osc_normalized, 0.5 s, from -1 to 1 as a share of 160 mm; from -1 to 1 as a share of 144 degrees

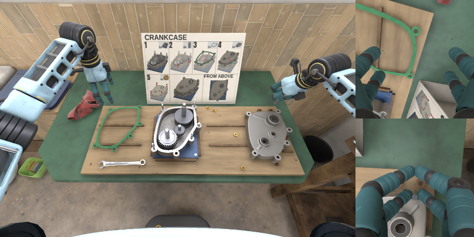R 583 -405 118, 41 2 -91, 5 -100 0, 0, tips 19 -7 130, 19 7 130, -19 11 131, -19 -11 131. L 580 280 140, 0 0 -100, 97 23 0, 85, tips 18 51 131, 19 -51 131, -19 -50 131, -19 51 131. Base. Head 0 55. Camera 127 -1 607, 57 0 -82, 0 -100 0

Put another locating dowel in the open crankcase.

[-0.326, 0.611, 0.077, -0.001, 0.001, 0.067, 1.00, 0.000, 0.000, 0.000, 0.000, 0.000, 0.000, 0.000, 0.000, 0.000, 0.000, 0.000, 0.000, 0.000, 0.000, 0.000, 0.000, 0.000, 0.000, -0.52, 0.000, 0.000, 0.000, 0.000, 0.000, 0.000, 0.000, 0.000, 0.000, 0.000, 0.000, 0.000, 0.000, 0.000, 0.000, 0.000, 0.000]
